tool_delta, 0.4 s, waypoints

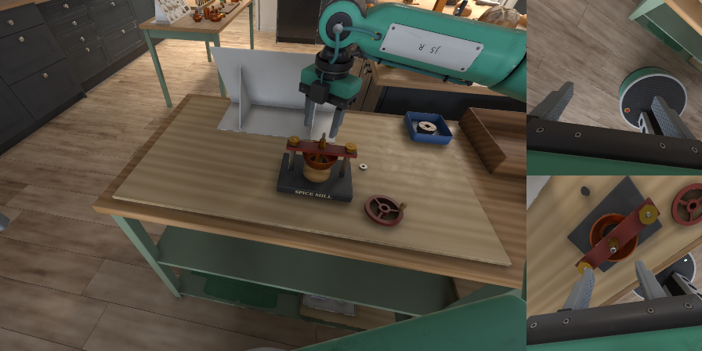R 131 318 462, 0 100 1, 74 0 -67, 57. L -489 336 205, 0 100 0, 98 0 21, 110. Base. Camera 527, 0 72 69, 100 0 0

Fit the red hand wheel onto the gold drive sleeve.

R517568530500500415532 L500500500500500500500 B500500500
